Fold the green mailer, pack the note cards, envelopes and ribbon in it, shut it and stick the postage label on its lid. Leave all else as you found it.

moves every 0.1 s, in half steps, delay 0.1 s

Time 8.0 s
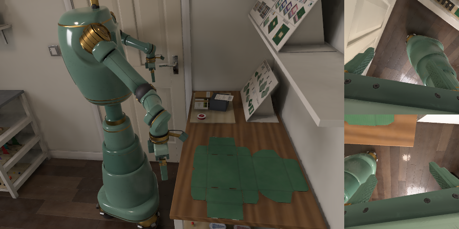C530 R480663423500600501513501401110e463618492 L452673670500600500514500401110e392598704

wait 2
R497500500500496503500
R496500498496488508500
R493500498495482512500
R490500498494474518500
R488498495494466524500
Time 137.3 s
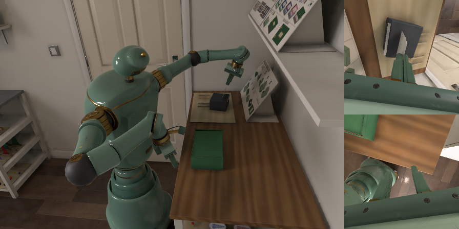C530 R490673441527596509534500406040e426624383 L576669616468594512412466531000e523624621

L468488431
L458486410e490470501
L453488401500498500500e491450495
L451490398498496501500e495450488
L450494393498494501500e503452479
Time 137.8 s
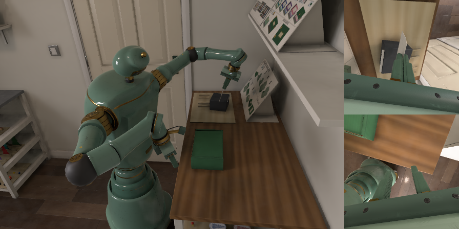C530 R490673441527596509534500406040e426624383 L566666594468594512411466531000e521617622

L449500389498494501500e511462473
L449502389498494501500
L447502388498492501500
L449502386497492500500e529492460
L449502386497494500500e535508458
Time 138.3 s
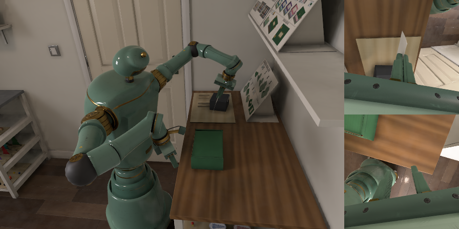C530 R490673441527596509534499406040e426624383 L553666563467594511410466526000e524607614

L447504388497494500500e536500446
L447504388498492501500
L447502385498492501500
L449502386497492500500
L449504386497494500500
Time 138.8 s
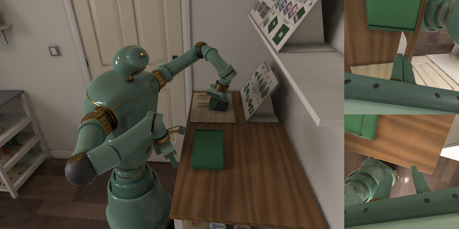C530 R490673441527596509534499406040e426624383 L539667532467594509408466520000e533605597

L447504388497494500500
L449504389497492500500
L454506395497494500500
L467516421497496500500e512516430
L486528449496496498500
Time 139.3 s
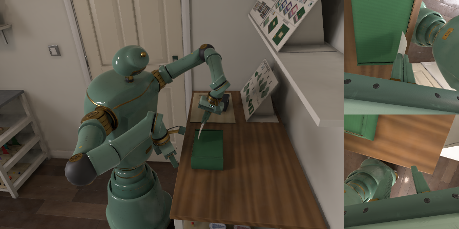C530 R490673441527596509534499406040e426624383 L526669503467594507407466515000e538601572

L512534474495498494500
L529532488495500488500
L538532492496500483500
L539534493496500480500
L535538494495500478500
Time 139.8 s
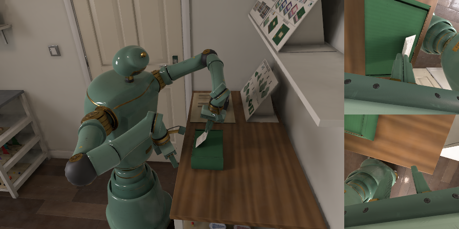C530 R490673441527596509534499406040e426624383 L532678498476597504404476515000e540606565

L527544495495500475500
L519544497495500473500
L512540498494500471500
L506532500495500475500
L501522502497500481514e497492490
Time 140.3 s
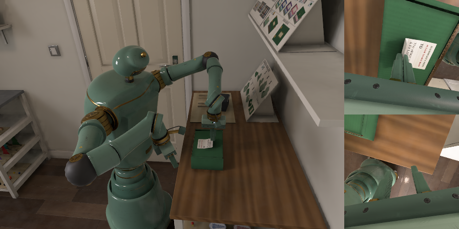C530 R490673441527596509534500406040e426624383 L538689497500600500401500515000e541609564

L500510500498500488512
hold
hold
L500504500
L498504501
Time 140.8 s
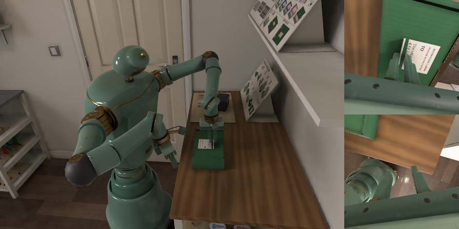C530 R490673441527596510534500406040e426624383 L538692497507600499401507515012e541608563

L498510501
L498516501
L498524501
L498530501
L498534501
